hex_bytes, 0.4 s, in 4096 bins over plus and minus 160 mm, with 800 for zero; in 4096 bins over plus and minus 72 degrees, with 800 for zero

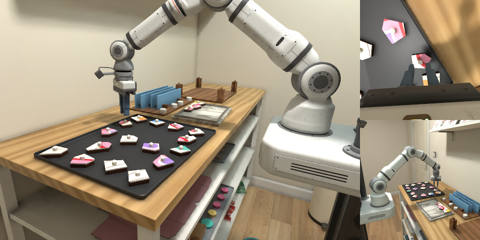R -204 255 862, 0 100 -1, -55 1 84, 26. Base. Camera 1200, 1 31 95, 100 -4 0

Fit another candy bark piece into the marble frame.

805800846800800800C34800800800
